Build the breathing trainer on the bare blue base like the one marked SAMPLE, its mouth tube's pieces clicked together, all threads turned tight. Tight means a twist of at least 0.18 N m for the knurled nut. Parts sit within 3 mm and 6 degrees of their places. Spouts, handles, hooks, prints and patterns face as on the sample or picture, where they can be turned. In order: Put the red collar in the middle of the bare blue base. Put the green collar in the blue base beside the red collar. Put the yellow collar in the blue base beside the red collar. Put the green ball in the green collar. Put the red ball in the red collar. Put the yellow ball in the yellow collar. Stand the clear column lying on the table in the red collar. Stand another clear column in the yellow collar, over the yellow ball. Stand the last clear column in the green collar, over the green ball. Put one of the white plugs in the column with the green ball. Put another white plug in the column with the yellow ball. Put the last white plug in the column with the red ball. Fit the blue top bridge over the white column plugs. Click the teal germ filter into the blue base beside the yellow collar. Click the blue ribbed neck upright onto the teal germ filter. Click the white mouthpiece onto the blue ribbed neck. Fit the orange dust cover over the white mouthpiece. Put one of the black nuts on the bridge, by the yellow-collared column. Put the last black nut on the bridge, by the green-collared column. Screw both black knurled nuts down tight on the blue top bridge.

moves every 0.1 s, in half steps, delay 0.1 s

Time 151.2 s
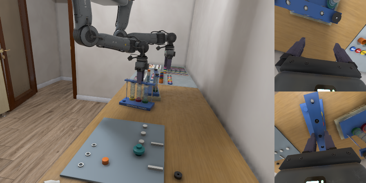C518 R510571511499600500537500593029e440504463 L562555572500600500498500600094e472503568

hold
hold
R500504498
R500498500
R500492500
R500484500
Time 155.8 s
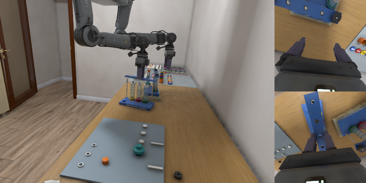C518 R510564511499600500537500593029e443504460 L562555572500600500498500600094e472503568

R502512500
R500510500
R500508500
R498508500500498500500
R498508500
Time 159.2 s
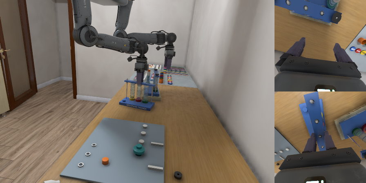C518 R510572511500600500537500593029e440504464 L562555572500600500498500600094e472503568

R498502498500500500508
hold
hold
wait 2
R502492500
R502480500
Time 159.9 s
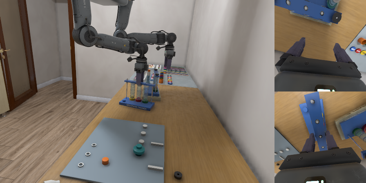C518 R510572511500600500537500593037e439504464 L562555572500600500498500600094e472503568

R500474500
R500476500
R500480500
hold
hold
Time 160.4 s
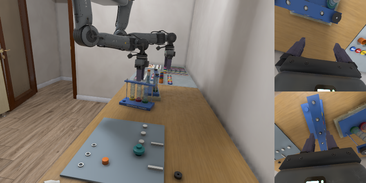C518 R510566511500600500537500593037e442504460 L562555572500600500498500600094e472503568

hold
hold
B498496505
B494485518
B489470536
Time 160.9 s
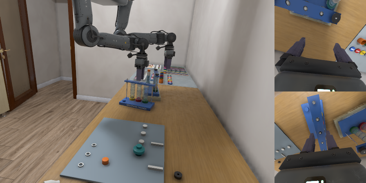C518 R510566511500600500536500593037e442504459 L561554573500600500497500600094e471503568

B485458551
B483452558
B483452558
B486458551
B490470536
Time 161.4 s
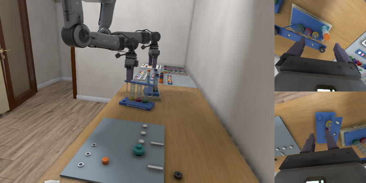C518 R492566503499600500517501599037e437504441 L530555574500600500477500597094e446503553

B495486518
hold
hold
hold
hold
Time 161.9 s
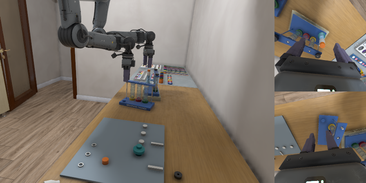C518 R489566501500600500512500599037e436504434 L524555573500600500472500596094e437503546

hold
hold
R502504480500500500519
R507508457500502498500
R512512431
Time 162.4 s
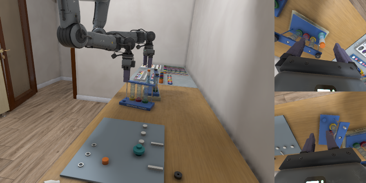C518 R490567496500600500513500599037e434504431 L524555573500600500472500596094e437503546

R516514415498502496500
R515516403498504496500
R516516399498504496500
R516518399499504494500
R518518397499504494500
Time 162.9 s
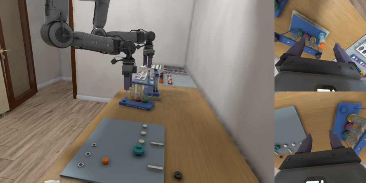C518 R494571473503600499515500599056e425504423 L524555573500600500472500596094e437503546

R518518397498504496500
R517516399498504496500
R517516399498504496500
R518518397499504494500
R518518397499504494500
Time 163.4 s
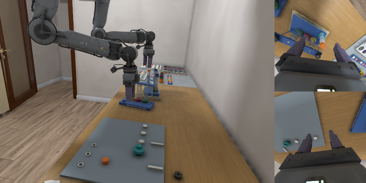C518 R498576444508600498519500598056e411501425 L524555573500600500472500596094e437503546

R516518397498504496500
R518516395498504496500
R518516397498504496500
R516516397498504496500
R518516397499504494500
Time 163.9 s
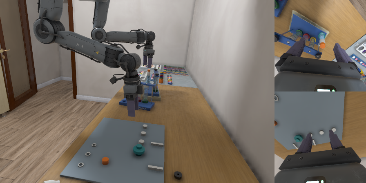C518 R503581416512599497522500598056e411501436 L524555573500600500472500596094e437503546

R518516397499504494500
R516518399498504496500
R515526405498504496500
R513534419
R508536449498502498500
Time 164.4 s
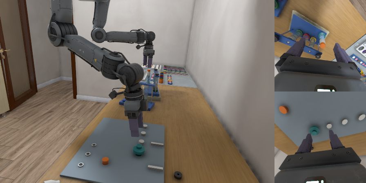C518 R508587388516599497525499597056e424503436 L524555573500600500472500596094e437503546

R504534478
R500524496
hold
hold
hold
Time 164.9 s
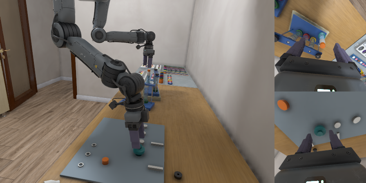C518 R508593383517598496526500597056e429504432 L524555573500600500472500596094e437503546

hold
hold
R500512500
R502524498
R504528498
R506528499
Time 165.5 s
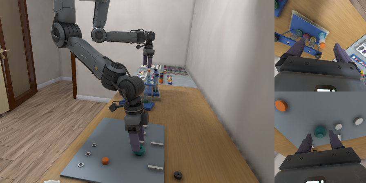C518 R509596383517598496526500597056e430504431 L524555573500600500472500596094e437503546

R504528500
R502524500
R502514498
hold
hold
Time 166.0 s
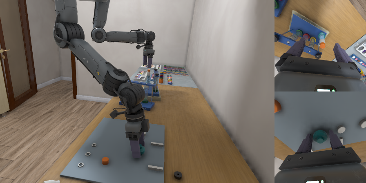C518 R510602383517598496526500597056e434504428 L524555573500600500472500596094e437503546

hold
R500500502500500500460
R500500500500500500460
R500500500500500500460
hold
R500500500500500500460
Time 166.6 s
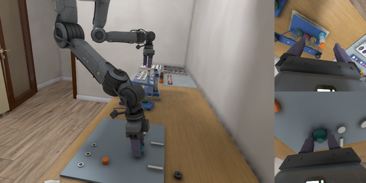C518 R510602383517598496526500597043e434504428 L524555573500600500472500596094e437503546

R500500500500500500490
R500496500500500500490
R500480504500500500490
R498464516500496500500
R490470549500484500500
R484482585500474500500
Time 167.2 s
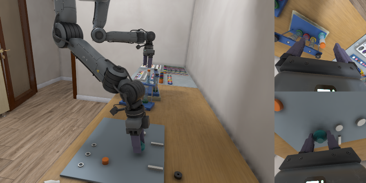C518 R509597386517598496523500597042e429504432 L524555573500600500472500596094e437503546

R480492604500468500500
R480496608500466500500e450492529
R482496609500466500500
R481496611500468500500
R480496608500466500500
